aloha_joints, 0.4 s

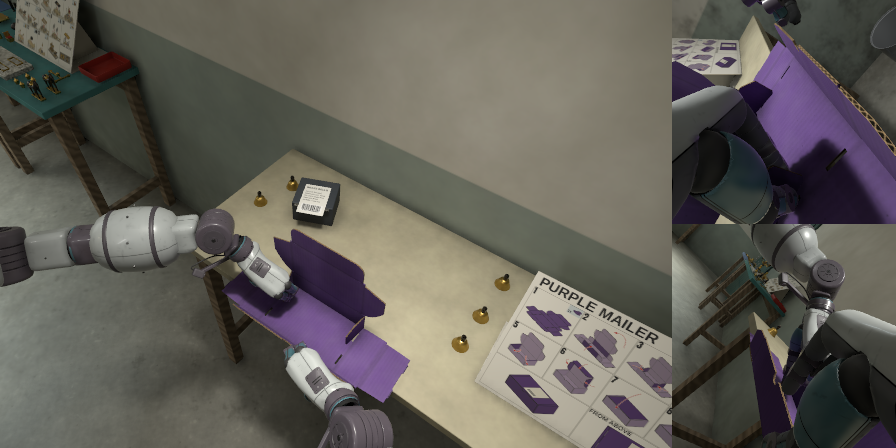R joints 46 57 -61 121 79 -19 -49, 523 -46 869, 37 40 -84, 10 88 46, 27, tips 21 25 153, 22 91 155, 9 54 93. L joints 47 47 -46 105 74 -48 -61, 646 137 824, 39 -8 -92, -3 99 -10, 0, tips 21 -48 152, 25 -66 155, 9 -56 79. Torso joints 514. Base. Camera 224 -346 1809, 52 41 -75, 64 -76 3
[0.812, 0.825, -0.808, 1.840, 1.284, -0.835, -1.064, 0.00, 0.021, -0.048, 0.152, 0.025, -0.066, 0.155, 0.009, -0.056, 0.079, 0.804, 0.993, -1.063, 2.109, 1.384, -0.332, -0.859, 0.23, 0.021, 0.025, 0.153, 0.022, 0.091, 0.155, 0.009, 0.054, 0.093, 0.514, 0.000, 0.000, 0.000]

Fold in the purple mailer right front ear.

[0.812, 0.809, -0.817, 1.807, 1.304, -0.834, -1.102, 0.00, 0.024, -0.068, 0.145, 0.029, -0.042, 0.145, 0.009, -0.055, 0.079, 0.557, 0.969, -0.787, 2.001, 2.115, -0.347, -1.491, 0.23, 0.021, 0.026, 0.153, 0.022, 0.090, 0.155, 0.009, 0.054, 0.093, 0.512, 0.000, 0.000, 0.000]
